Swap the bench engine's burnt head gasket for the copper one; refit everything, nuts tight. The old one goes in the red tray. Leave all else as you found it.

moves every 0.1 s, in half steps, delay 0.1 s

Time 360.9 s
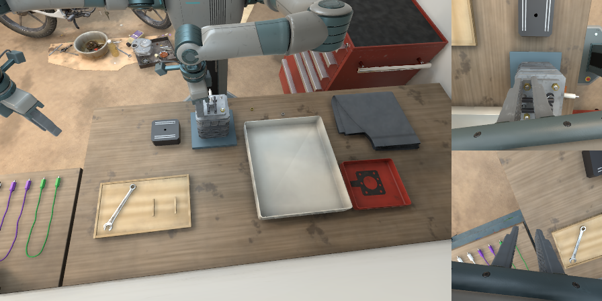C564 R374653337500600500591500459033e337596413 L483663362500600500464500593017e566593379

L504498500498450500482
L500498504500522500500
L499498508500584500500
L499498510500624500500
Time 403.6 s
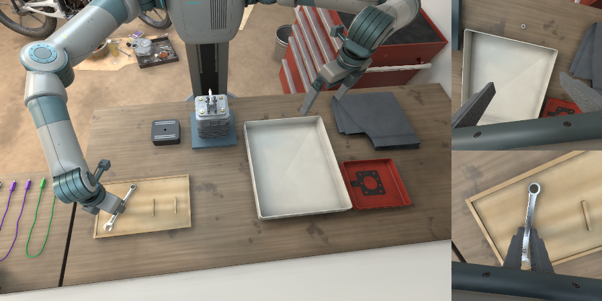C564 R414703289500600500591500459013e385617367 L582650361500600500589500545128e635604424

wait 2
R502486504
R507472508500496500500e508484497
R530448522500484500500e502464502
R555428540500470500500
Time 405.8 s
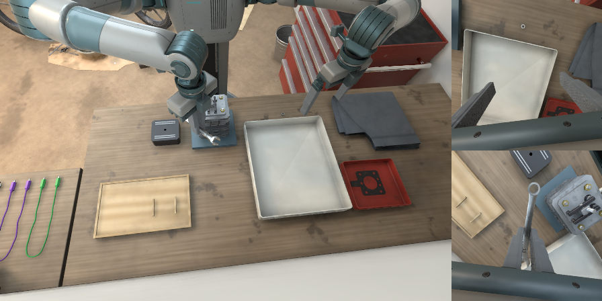C564 R487649339500600499561501579013e407580369 L582650361500600500589500545128e635604424

R640494602502434498500e618498491
R636504598500434498500e620506493
R617526585500440498500e608526490
R594548569500448498500e588574475
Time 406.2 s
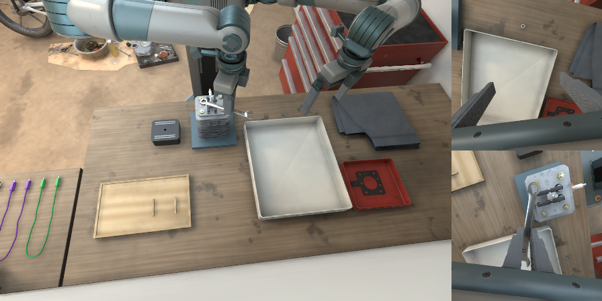C564 R510647355500600500528500596013e425578368 L582650361500600500589500545128e635604424

R560560548500462498500e560608465
R532560528500476498500e538602469
R513542513e517568481
R502522506
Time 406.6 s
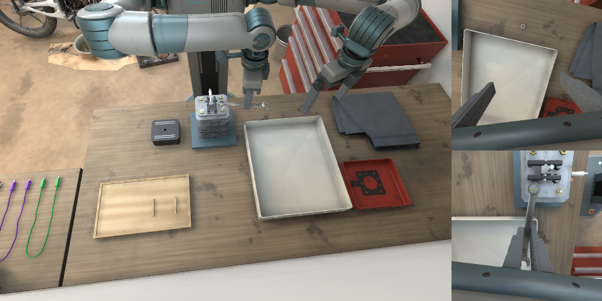C564 R522655364501600500504500600013e437591364 L582650362500600500589500545128e635604424

hold
hold
hold
hold
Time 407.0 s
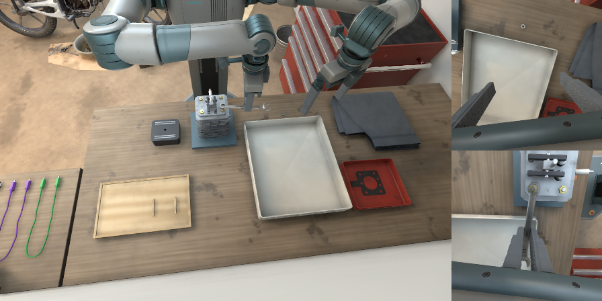C564 R524659365501600499501501600013e438594363 L582650362500600500589500545128e635604424

hold
hold
R496498502
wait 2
R496504500
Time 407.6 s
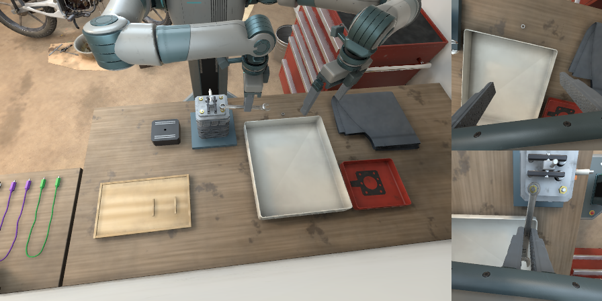C564 R523659365501600500501500600013e438595363 L582650361500600500589500545128e635604424

R498510500
R498514500500502498500
R498512502
R498508502
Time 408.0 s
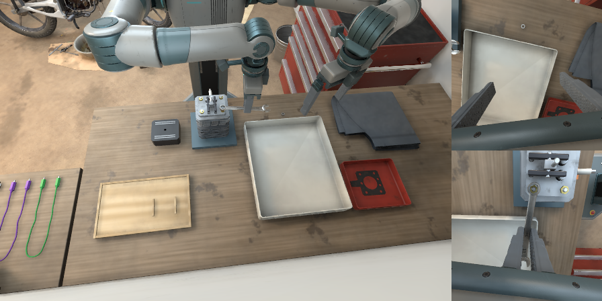C564 R523660365501600500502500600013e437595363 L582650361500600500589500545128e635604424

hold
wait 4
R496498502
R496500502500498500500
R496500504500496500500
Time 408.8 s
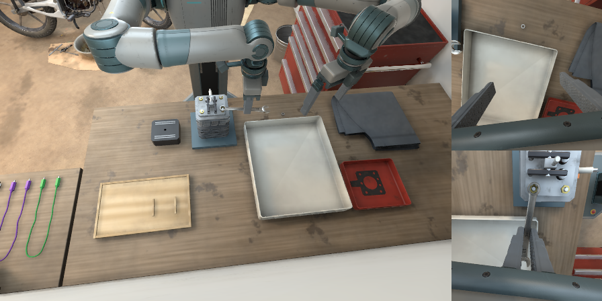C564 R524662365502600500502500600013e437596363 L582650361500600500589500545128e635604424

Re504520496
R496500504
R498500500500502500500
R498500498500504500500
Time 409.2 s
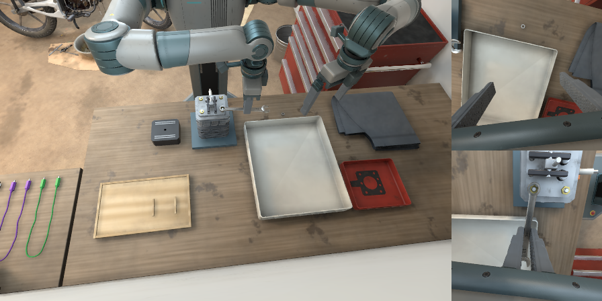C564 R523662365502600500501500600013e437598362 L582650361500600500589500545128e635604424

R500500496500506500500
hold
R498502502
R496502506500498498500
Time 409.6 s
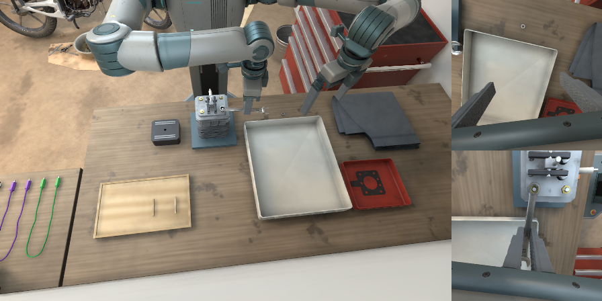C564 R523662364501600500503500600013e438599362 L582650361500600500589500545128e635604424

R496502506500494498500
R496502504
R498500502500500500500
R498500500
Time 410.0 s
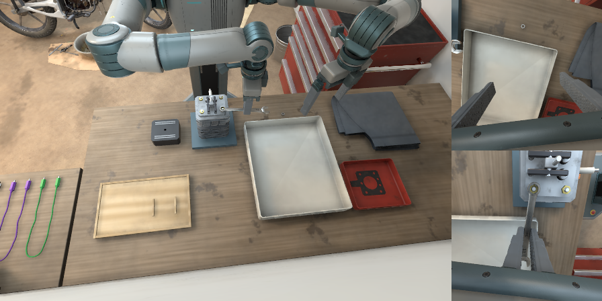C564 R523663365502600500502500600013e437599362 L582650361500600500589500545128e635604424

R498500500
hold
hold
hold
R495498486500520500500
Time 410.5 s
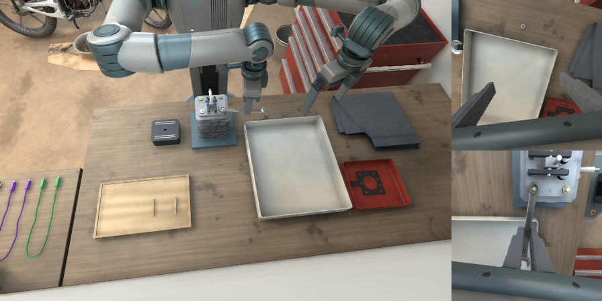C564 R523663364502600500502500600013e437599362 L582650361500600500589500545128e635604424

R494498470500542500500
R489498459500562500500
R484498453500568500500
R478498454498570500500
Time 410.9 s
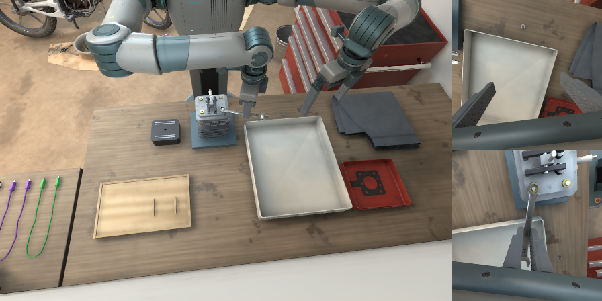C564 R523663361501600500520500598013e437599362 L582650361500600500589500545128e635604424

R475498456498570500500
R469498458498570500500
R465498461498570500500
R461498463500572500500
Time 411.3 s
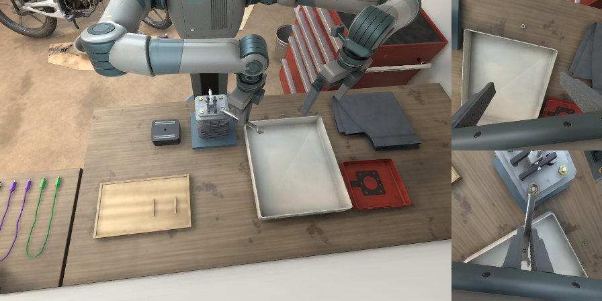C564 R520663353501600499559500580013e434598362 L582650361500600500589500545128e635604424

R457498465500572500500e470492500
R454498469500572500500e468486502
R450498474498572500500
R446498478498572502500
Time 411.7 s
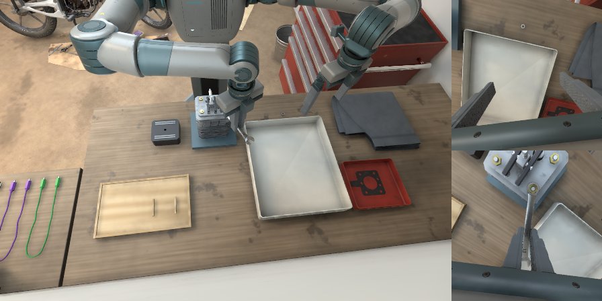C564 R514663347502600499585499552013e429597362 L582650362500600500589500545128e635604424

R444498482498572502500
R441498486500574502500
R441498492500570502500
R454498498500552502500
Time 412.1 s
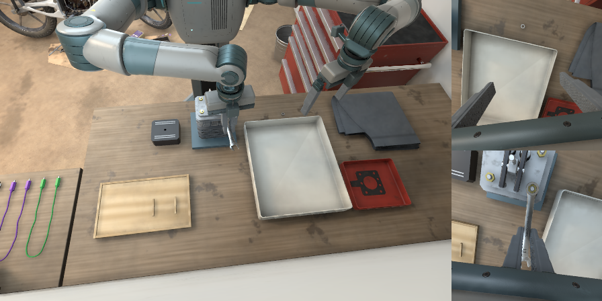C564 R508663345502600498598499521013e423595363 L582650361500600500589500545128e635604424

R470498500500532504500
hold
R486498501
hold
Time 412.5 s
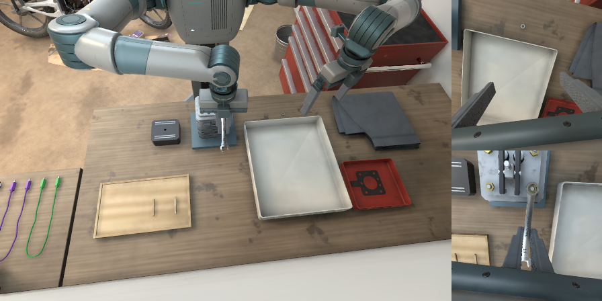C564 R503663344501600498600499501013e419594363 L582650361500600500589500545128e635604424

hold
R498498502500492502500
R506498502500480502500
R508498501500480502500
hold
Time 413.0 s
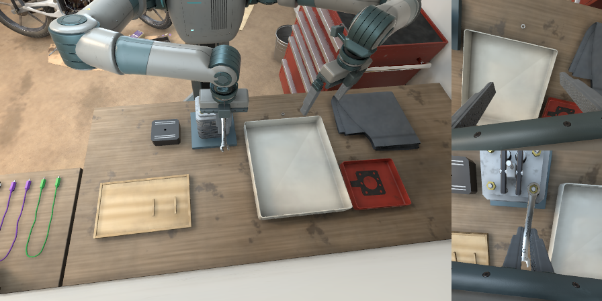C564 R504663344501600499600499505013e419594363 L582650361500600500589500545128e635604424

R504496502498490500500
R500494502498492500500
R498492502498498500500
R494492500500504500500
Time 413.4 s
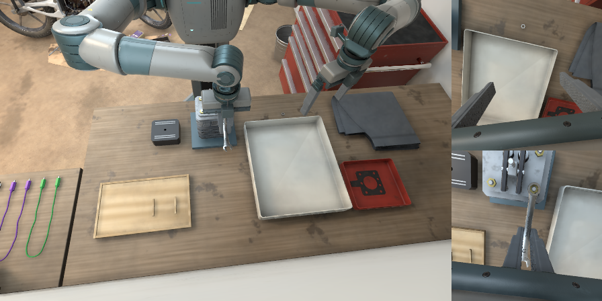C564 R505663344500600498599500510013e421595363 L582650361500600500589500545128e635604424

R494492500500504500500
R496490502500500500500
R498484502
R500478502
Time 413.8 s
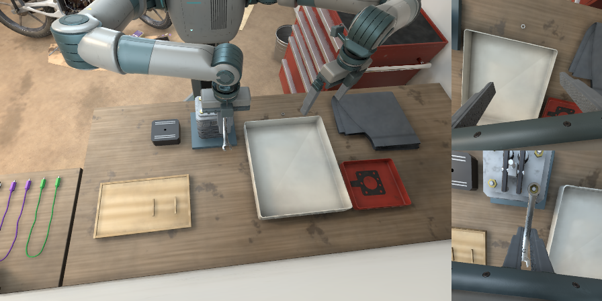C564 R504662344500600498600500509013e421594363 L582650361500600500589500545128e635604424

R500476502
R498470504
R490452507500504500500
R479432512500512500500e487460513
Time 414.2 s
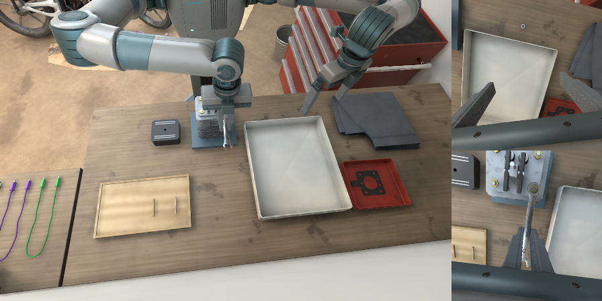C564 R505658344500600498600500510013e421592363 L582650361500600500589500545128e635604424

R448430526500534500500e455452519
R417442544500558500500e422452526
R384464561500582500500e388460533
R363482571500596500500e371466540
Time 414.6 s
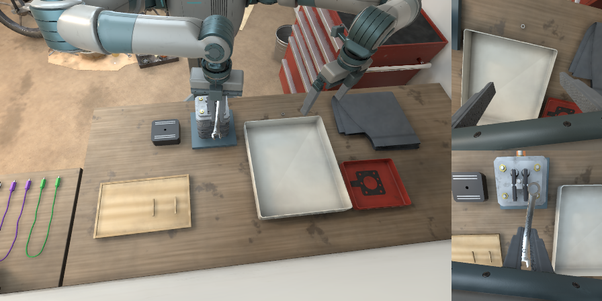C564 R496648348500600498599500489013e415585366 L582650361500600500589500545128e635604424

R357498573502602500500e365474544
R363512571502598500500e371484548
R394534556502578500500
R427556542502554500500
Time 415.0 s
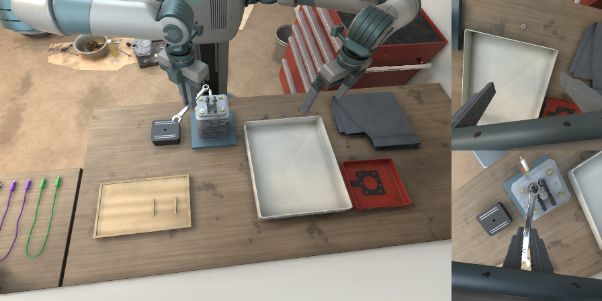C564 R477647358499600497583499444013e393580373 L582649361500600500589500545128e635604424

R460564523
R481556511
R492536505
hold
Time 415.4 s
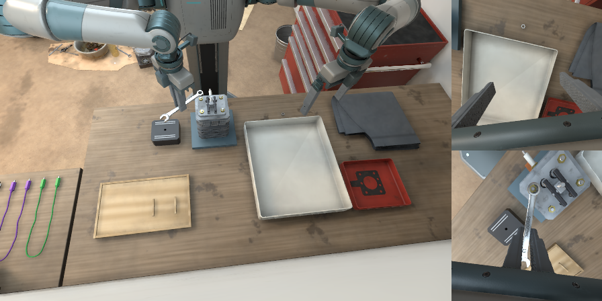C564 R468657363499600499568500426013e385583375 L582650361500600500589500545128e635604424

hold
hold
hold
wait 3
R500498502
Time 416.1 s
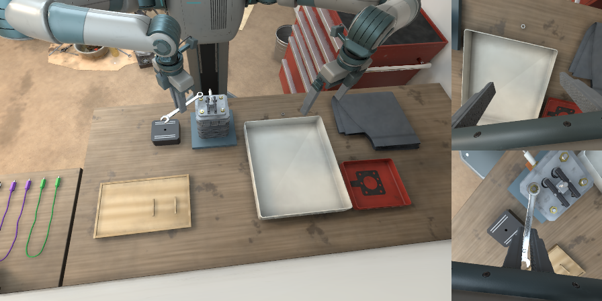C564 R468659363499600499568500426013e384585375 L582650361500600500589500545128e635604424

hold
hold
R500504502500502500500
R500510502
R498514504
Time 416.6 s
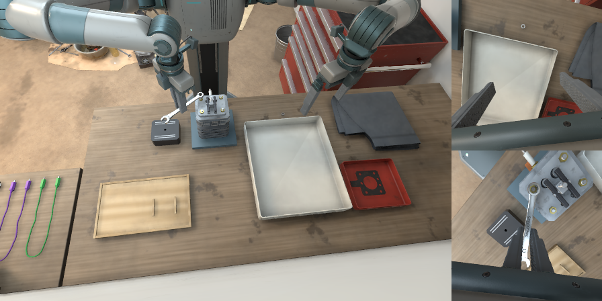C564 R468659363499600499567500426013e385585375 L582650361500600500589500545128e635604424

R498512502
R498508502
hold
hold
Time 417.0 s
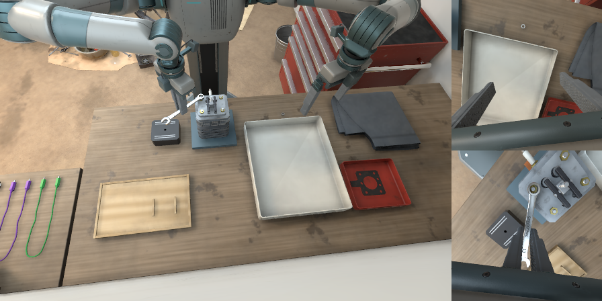C564 R468661363499600499567500426013e385586374 L582650361500600500589500545128e635604424

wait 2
R498500504
R496500504
R498500502500498500500
R500500500500496500500
R500500502
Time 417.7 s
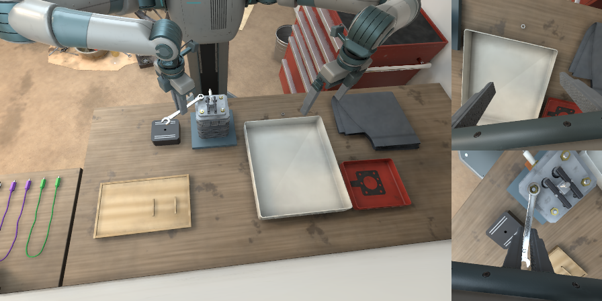C564 R468662363499600499567500426013e385586374 L582650361500600500589500545128e635604424

R498500504500500500500
R494500504500504498500
R492500505500508498500
R494500504
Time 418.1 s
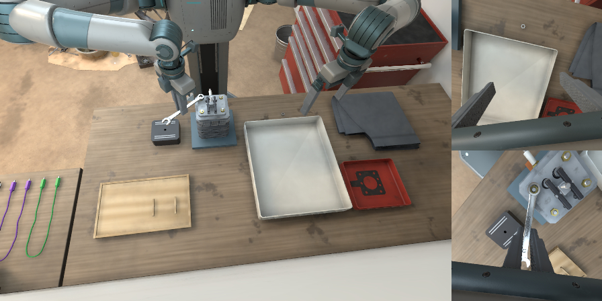C564 R468662363499600499567500426013e385587374 L582650361500600500589500545128e635604424

R498500502500502500500
R502500500500496502500
R504502500500492502500
R500502502500496500500
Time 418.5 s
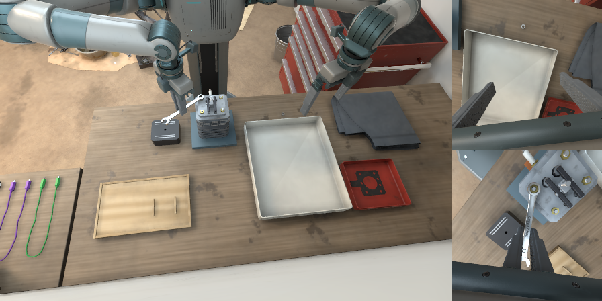C564 R468662363499600499566500425013e384587374 L582650361500600500589500545128e635604424

Re500498500
R496500504
hold
R498500502500500500500
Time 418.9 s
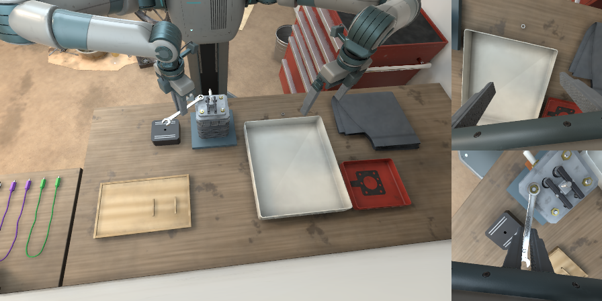C564 R468663363499600499567500426013e384587374 L582650361500600500589500545128e635604424

hold
R498500502
hold
hold
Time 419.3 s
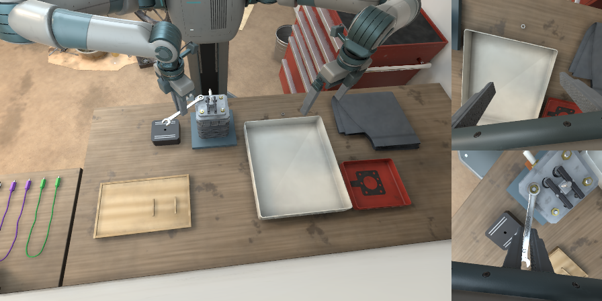C564 R468663363499600499567500426013e384586374 L582650361500600500589500545128e635604424

R489498515500522500500
R480498528500544500500
R475498540500560500500
R475498546500566500500
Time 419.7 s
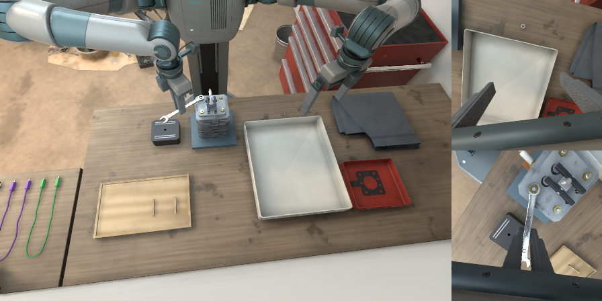C564 R466663365499600499556499417013e383586375 L582650361500600500589500545128e635604424

R480498550502568500500e487478517
R484498551502568500500
R488498553502568500500
R494498555502570500500
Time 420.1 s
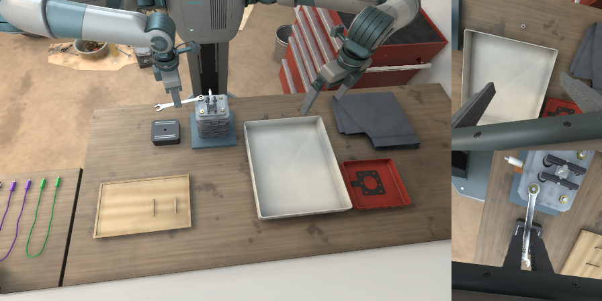C564 R463663372499600499522499402013e380582378 L582650361500600500589500545128e635604424

R498498554502570500500
R504498556502570500500e511472507
R508498556502570500500e517470507
R514498555502570500500e522466504
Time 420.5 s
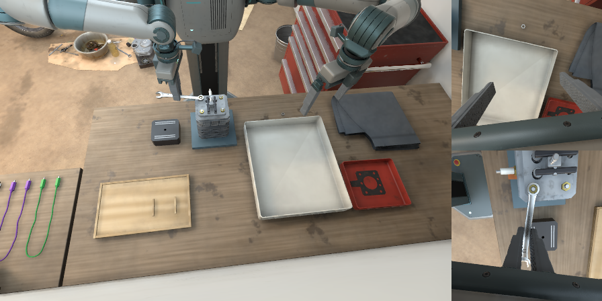C564 R463663380498600499484499401013e381578380 L582650361500600500589500545128e635604424

R518498553502570498500e528468504
R524498550502570498500
R530498550502572498500
R534498548504572498500
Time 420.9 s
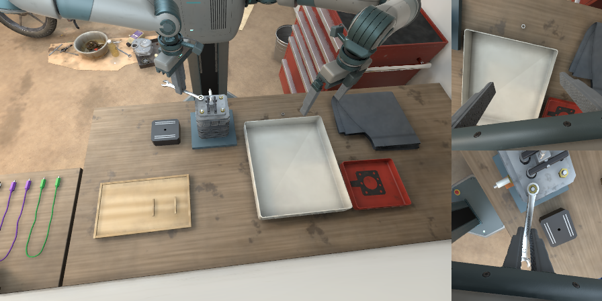C564 R465663387498600499448498415013e385572381 L582650361500600500589500545128e635604424

R537498543504572498500
R539498539504568498500e548466502
R532498530502552498500e538474501
Re522486500
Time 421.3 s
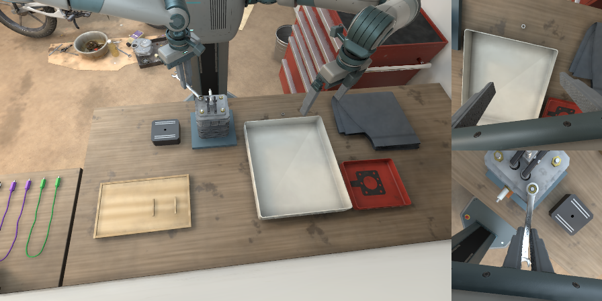C564 R470663393498600500421499439013e392567381 L582650361500600500589500545128e635604424

hold
hold
hold
hold
R498498502502492498500
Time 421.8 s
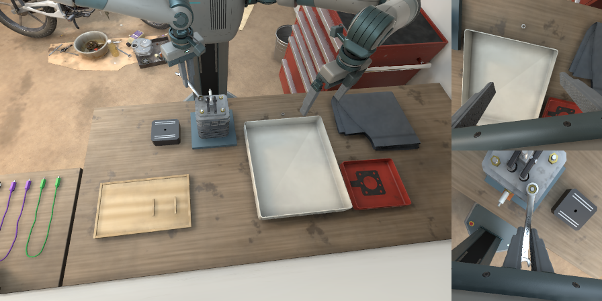C564 R471663394498600500416498445013e395564381 L582650361500600500589500545128e635604424

R492498499502480498500
R492498497502480498500
R492496497
R494496498502490498500
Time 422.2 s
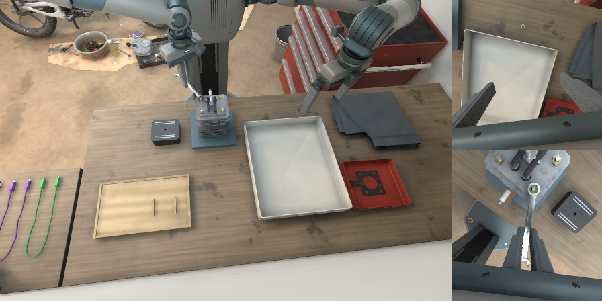C564 R471663394499600500420499440013e393566381 L582650362500600500589500545128e635604424

R496494500500492500500
R500494502500498500500
R502494504500504500500
R502492504
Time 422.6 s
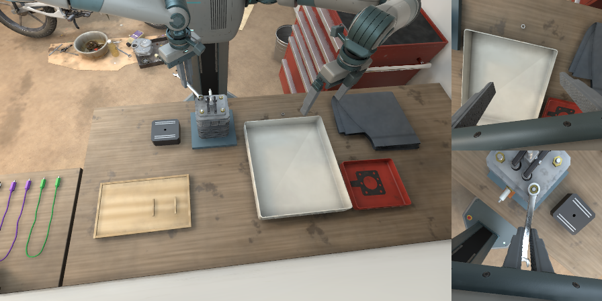C564 R470663393499600501422500437013e392567381 L582650361500600500589500545128e635604424

R500492502500500498500
R498486502
R496480502
R496474502
